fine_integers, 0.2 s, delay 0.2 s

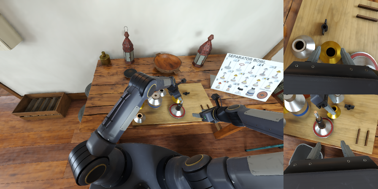R 384 -300 162, 45 25 -86, 48 -88 0, 60. L 582 -222 54, 18 -52 -83, -95 -32 0, 61. Base. Camera 46 7 755, 59 7 -81, 12 -99 0
38355,-29957,16239,-28157,-7227,-7753,6039,58197,-22233,5354,22168,-15835,6642,6065,0,0,0

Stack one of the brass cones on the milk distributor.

38339,-29944,16244,-28157,-7230,-7759,6039,58145,-22259,5089,22169,-15836,6651,2665,5,-9,5
